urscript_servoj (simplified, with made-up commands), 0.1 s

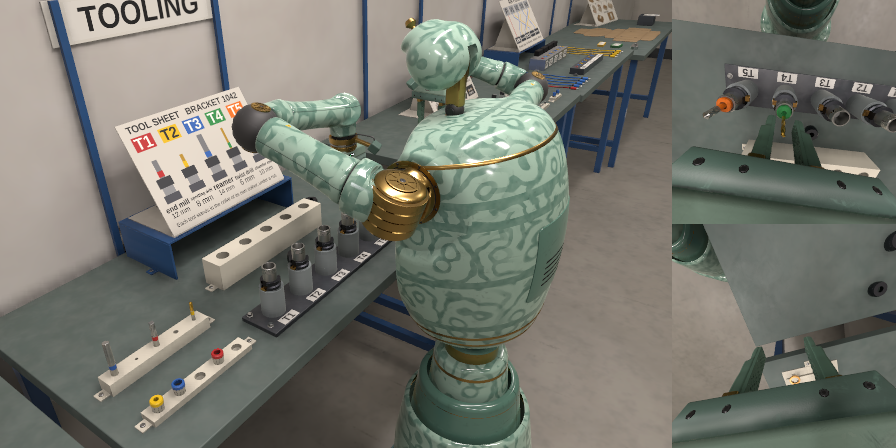R joints 115 89 -85 113 -134 138 -114, 371 -459 1068, 1 1 -100, 100 -4 1, 54. L joints 118 9 -99 107 135 -93 117, 376 -25 1010, -2 -2 -100, 10 100 -2, 24. Torso joints 290. Base. Camera -358 976 1602, 53 -69 -48, -80 -59 -4
right: servoj([2.0047, 1.5497, -1.4858, 1.9768, -2.3370, 2.4128, -1.9925])
right: rq_move(129)
left: servoj([2.0598, 0.1625, -1.7302, 1.8733, 2.3559, -1.6299, 2.0441])
left: rq_move(199)
set_torso([0.290])
set_base([0.000, 0.000, 0.0000])

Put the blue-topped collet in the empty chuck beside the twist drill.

right: servoj([2.0051, 1.5481, -1.4856, 1.9783, -2.3375, 2.4141, -1.9903])
left: servoj([2.1240, 0.2105, -1.7060, 1.8887, 2.4433, -1.6690, 2.0268])
set_base([0.000, 0.000, 0.0001])
